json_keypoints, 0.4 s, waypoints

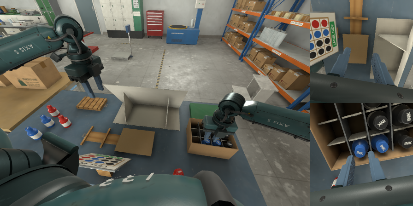R 449 -91 127, 0 0 -100, 23 -97 0, 27. L 351 387 316, 0 -1 -100, 100 8 0, 42. Base. Head 23 43. Camera 106 32 590, 67 28 -68, 39 -92 0
{"right": {"points": [448.8, -91.8, 246.5, 443.8, -68.6, 126.6, 454.8, -114.3, 126.5]}, "left": {"points": [351.2, 387.8, 436.5, 382.0, 389.1, 316.4, 320.3, 384.4, 316.5]}, "base": [0.0, 0.0, 0.000], "head": [0.399, 0.749]}

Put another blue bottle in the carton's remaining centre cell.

{"right": {"points": [431.5, -132.6, 295.8, 432.6, -109.3, 175.8, 429.7, -156.2, 175.8]}, "left": {"points": [372.3, 525.0, 391.5, 395.5, 528.9, 269.8, 337.3, 508.1, 273.8]}, "base": [-0.1, 0.0, 0.000]}
